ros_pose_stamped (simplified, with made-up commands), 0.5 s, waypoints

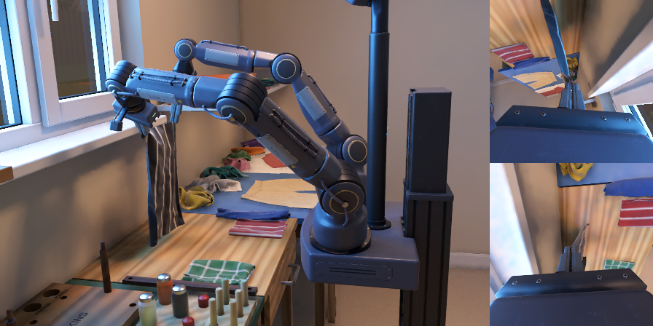R 603 -88 1145, 25 0 -97, -97 -7 -25, 2. L 604 132 1146, 17 -72 -67, 94 -8 33, 2. Base. Camera -9 1355 1353, 25 -94 -23, -97 -25 -4
right_pose: {position: {x: 0.6032, y: -0.0878, z: 1.1452}, orientation: {x: -0.726, y: 0.676, z: -0.092, w: 0.086}}
right_gripper: {position: 0.0020}
left_pose: {position: {x: 0.6041, y: 0.1321, z: 1.1460}, orientation: {x: 0.714, y: 0.570, z: -0.171, w: 0.368}}
left_gripper: {position: 0.0024}
base: {forward: 0.0000, left: 0.0000, turn_left: 0.000}

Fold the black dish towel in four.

right_pose: {position: {x: 0.5489, y: -0.0914, z: 1.1473}, orientation: {x: -0.719, y: 0.691, z: -0.054, w: 0.056}}
right_gripper: {position: 0.0053}
left_pose: {position: {x: 0.5503, y: 0.1282, z: 1.1479}, orientation: {x: 0.696, y: 0.606, z: -0.205, w: 0.324}}
left_gripper: {position: 0.0054}
base: {forward: -0.0002, left: 0.0000, turn_left: 0.000}
